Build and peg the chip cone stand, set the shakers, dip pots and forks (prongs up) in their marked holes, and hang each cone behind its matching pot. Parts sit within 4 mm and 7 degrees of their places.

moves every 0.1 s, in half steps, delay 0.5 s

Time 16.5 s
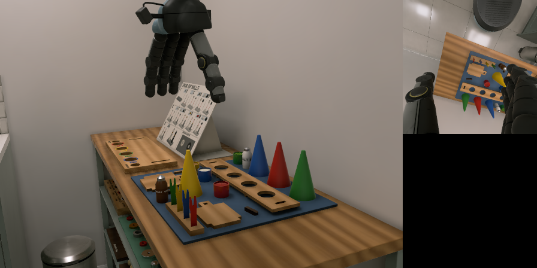C512 R489519439500600500438500579152t500408676i530590678m500590678r470590678e401377421

hold
R500504500
R500512500e500514500
R500526500e497528500
R500538500e497540500
R500546500e503544500
R500554500e506546499
R500552500e506544499
R500542500e500540500
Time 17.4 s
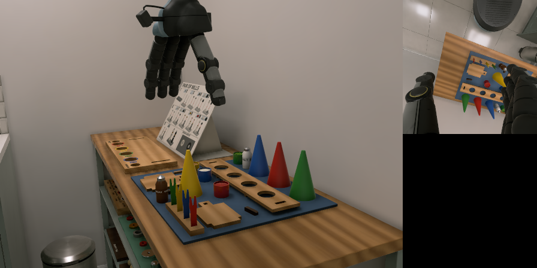C512 R489523439500600500438500579152t500408676i530590678m500590678r470590678e401380421

R500536500e497538500
R500538500e497540500
R500540500e498542499
R500540500e498542499
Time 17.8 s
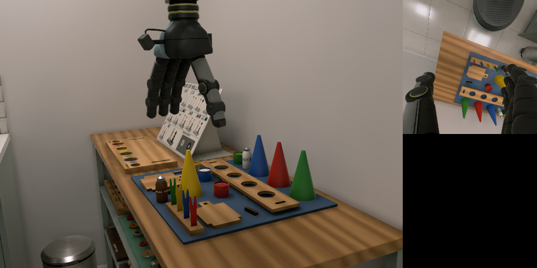C512 R489534439500600500438500579152t500408676i530590678m500590678r470590678e402390421

R500542500e500542500
R500542500e500542500
R500542500e500542500
R498542499e500542500
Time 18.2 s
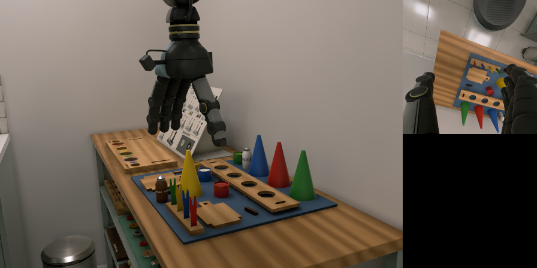C512 R489542439500600500438500579152t500408676i530590678m500590678r470590678e402399421

R500538500e497540500
R500528500e492538501
R500516500e492524501
hold
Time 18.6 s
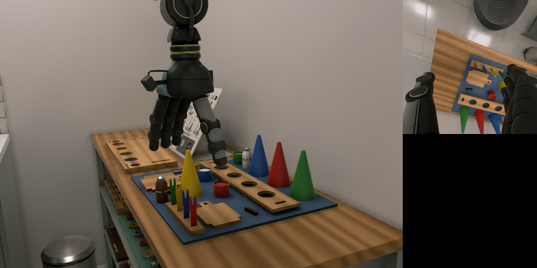C512 R490551439500600500438500579152t500408676i530590678m500590678r470590678e402408421

hold
hold
hold
hold
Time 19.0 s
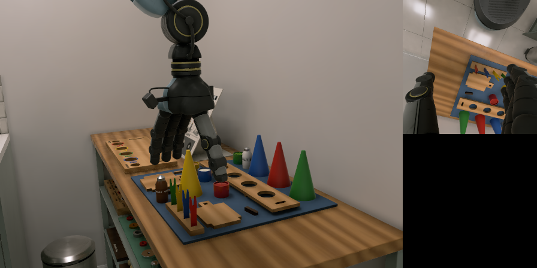C512 R489558439500600500438500579152t500408676i530590678m500590678r470590678e401415421

B503500502
B514500508
B530500516
B544501524
R503502505 B551501528
